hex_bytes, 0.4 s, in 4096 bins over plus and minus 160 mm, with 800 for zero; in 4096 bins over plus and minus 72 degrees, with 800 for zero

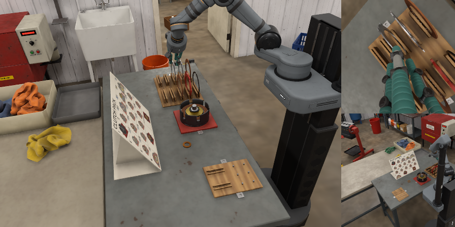R -21 707 1419, -10 87 49, 98 0 20, 28. Base. Camera 1753, -4 60 80, 100 6 0

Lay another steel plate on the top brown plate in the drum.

80881391B800800800C71800800800
